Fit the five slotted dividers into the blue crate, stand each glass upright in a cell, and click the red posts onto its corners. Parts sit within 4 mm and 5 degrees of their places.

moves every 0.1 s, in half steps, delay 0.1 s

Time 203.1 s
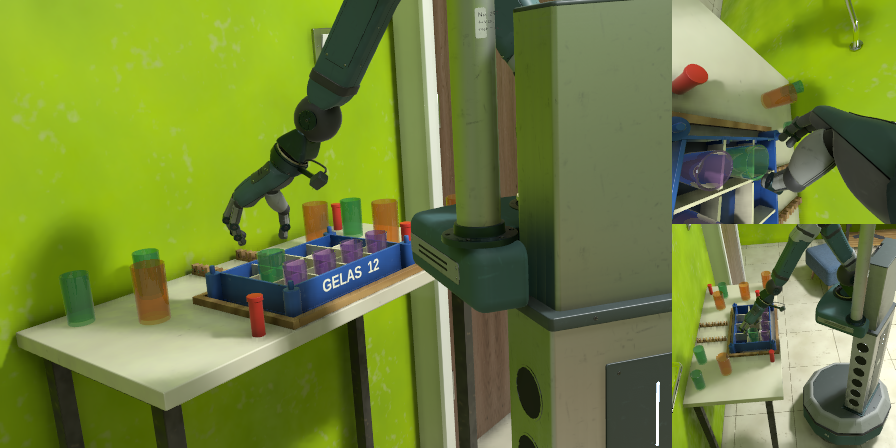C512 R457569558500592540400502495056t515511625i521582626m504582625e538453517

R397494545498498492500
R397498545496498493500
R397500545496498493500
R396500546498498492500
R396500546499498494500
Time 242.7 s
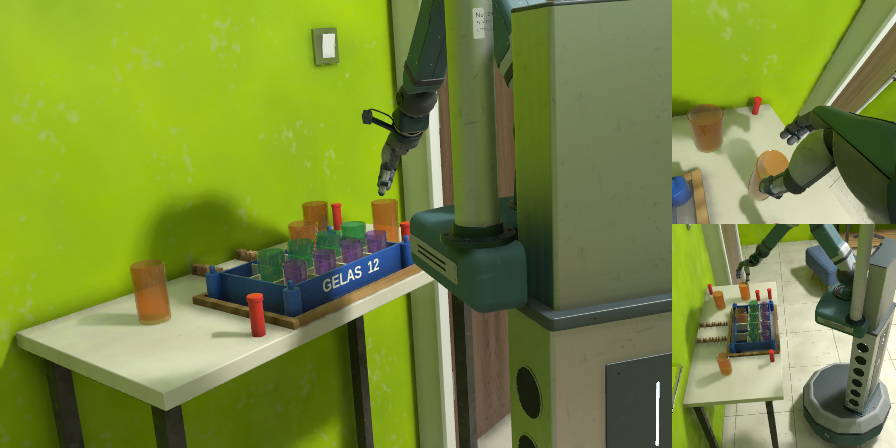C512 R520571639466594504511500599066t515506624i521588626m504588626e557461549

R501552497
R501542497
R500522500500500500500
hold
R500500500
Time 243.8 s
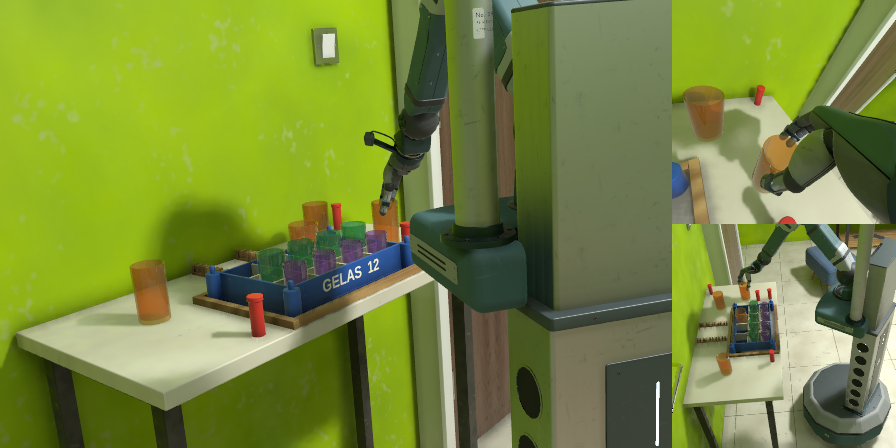C512 R520579639466594504511500599055t515512624i521583626m504581626e556465553

Rt500499500i500496500
Ri500495500
Rt500501500i500499500m500498500
Rt500508500i500497500m500497500
Rt501514499i500495499m500495500
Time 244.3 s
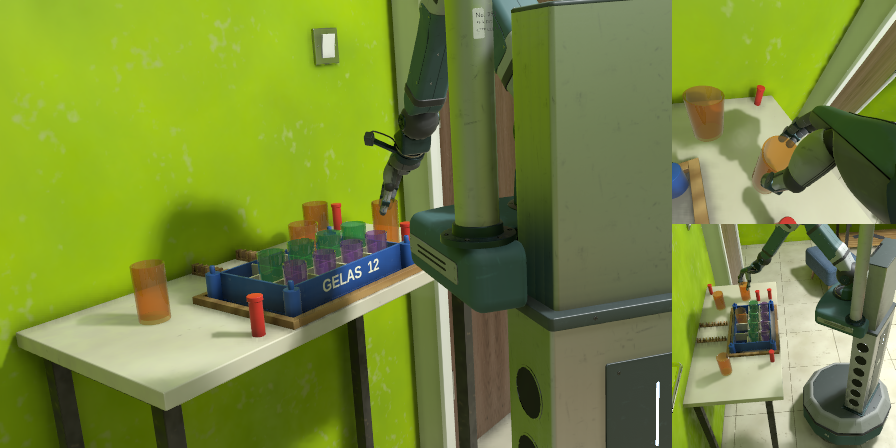C512 R520579639466594504511500599053t515512624i521580626m504580625e556465553

Rt501514498i499493499m500495499
Rt501514498i499491499m500494499
Rt500513498m500493499
hold
Ri500491499
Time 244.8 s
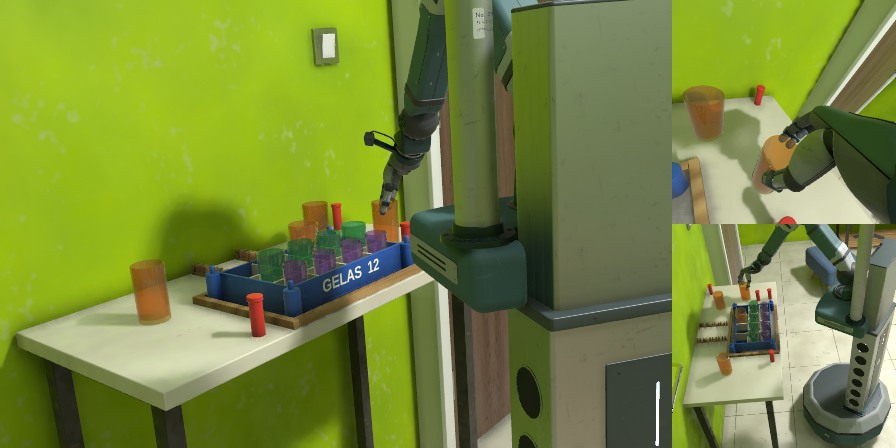C512 R520579639466594504511500599050t516514624i521579626m504579625e556465553

hold
R500494500
R500462500
R499426498
R494402492500498500500
R484400481500496500500
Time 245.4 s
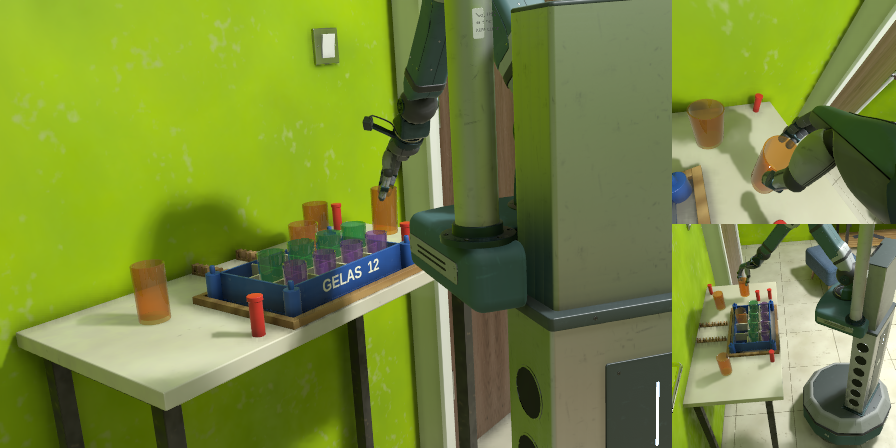C512 R520569639466594504511500599050t515514624i521579626m504579626e557461549

R463416463500490500500
R442438442500486500500
R429464430500482500500
R424486424500480500500
R420498422498478501500
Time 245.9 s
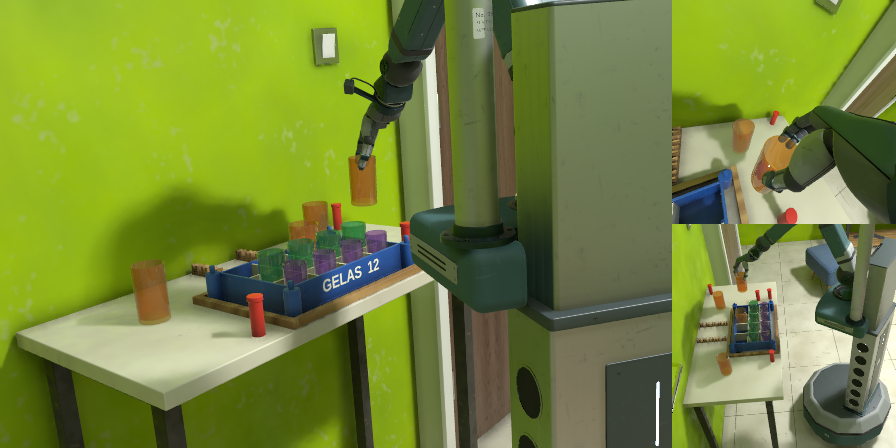C512 R505552623466594500498499600050t515514624i521579626m504579626e558451531

R421498423498478501500
R431498434500482500500
R447502448500486500500
R468510471498492501500
R487516488
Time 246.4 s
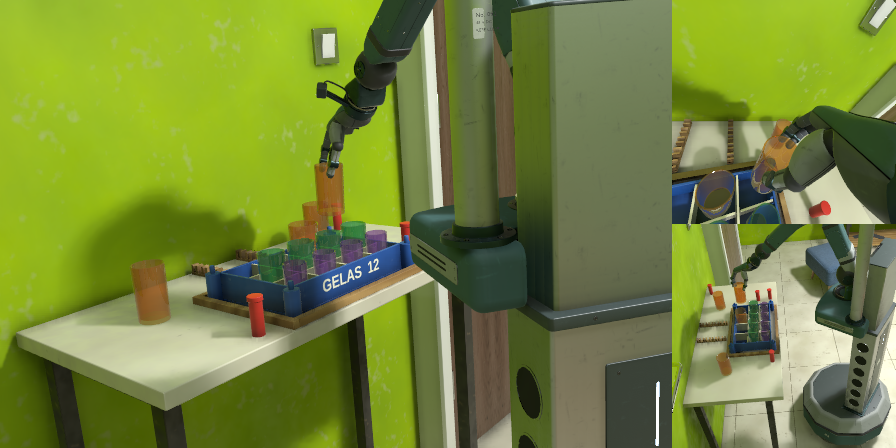C512 R491553608466594495483499599050t515514624i521579626m504579626e556450526

R496512496
hold
hold
hold
hold
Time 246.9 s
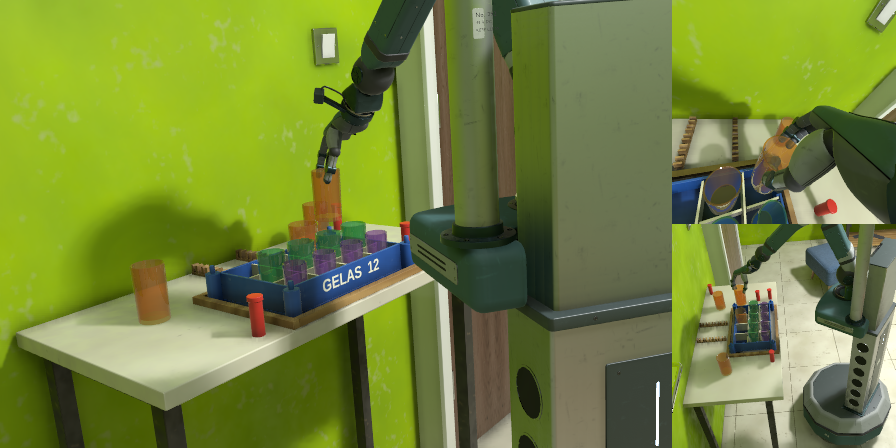C512 R490555608466594494483500599050t515514624i521579626m504579626e554450527

R499518503502498499500
R498538505501496497500
R498554505
R499560503
R502566499
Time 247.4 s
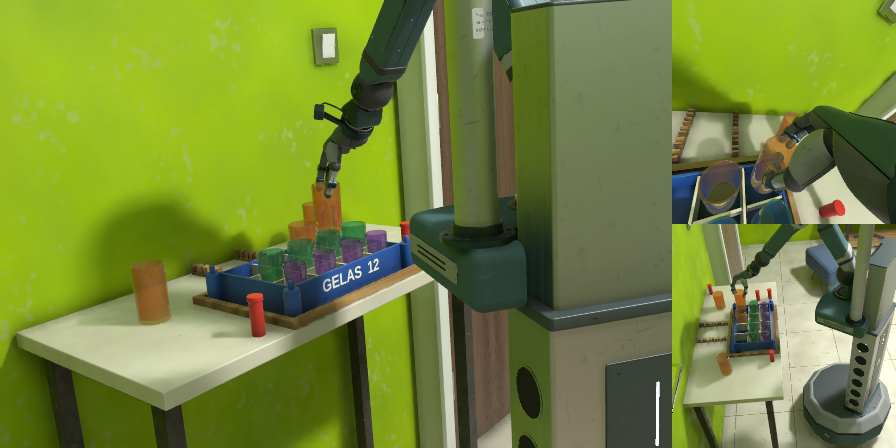C512 R490565608468594494481500598050t515514624i521579626m504579626e550454533

R502564499
R500552500
R500538500
R502520499
hold
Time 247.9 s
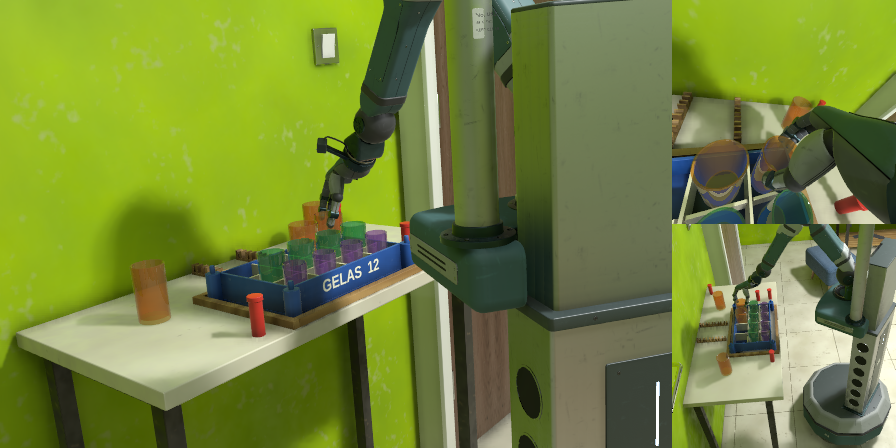C512 R490578608467594494481500598050t515514624i521579626m504579626e545459540

hold
hold
R500500500t500511499i500494499m501495499
Rt500504500i500498500m500498500
Rt500499500i500501500m500501500
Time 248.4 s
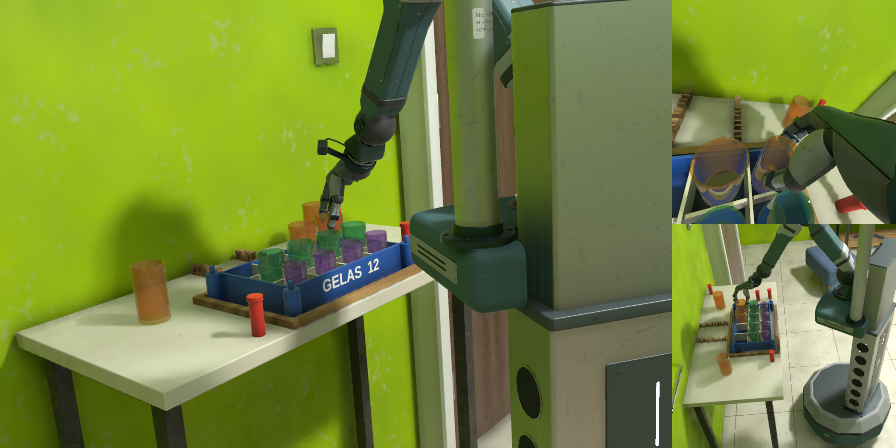C512 R490578608467594494481500598050t515514624i521579625m504579626e545459540

Rt500497500i500503500m500503500
Rt500495500i500505500m500505500
Rt500495500i500506500m500506500
Ri500504500m500504500
Rt500499500
R501494502
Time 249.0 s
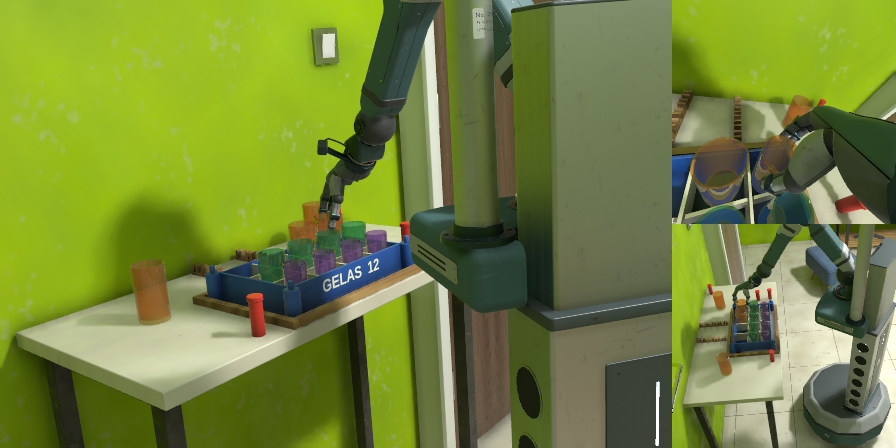C512 R490578608467594494481500598063t515508624i522586626m504586626e545459540

R501466502
R499438503502498499500
R497438513504492494500
R493458526505486488500t500497500i500502500m500502500
R489480537507480483500
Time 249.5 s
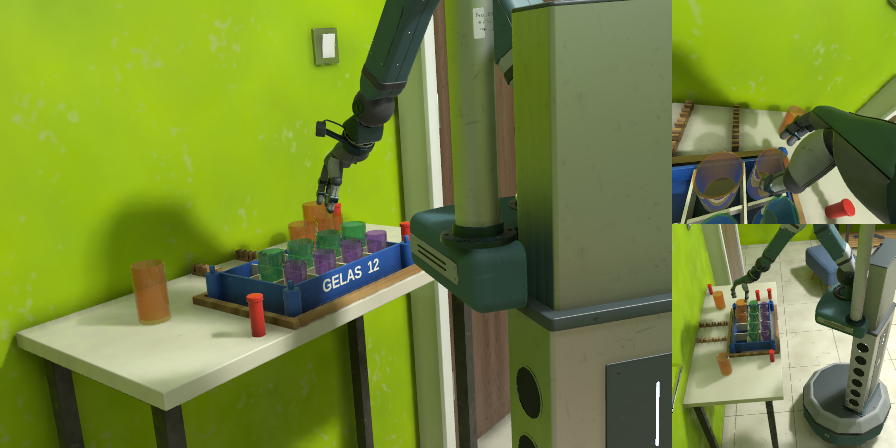C512 R489567610471595495478498597063t515508624i522586626m504586626e549455535

R489492541508476480500t500498500
R490498543507476479500
R489500544507474479500
R489500544508474480500
R490500543508474480500
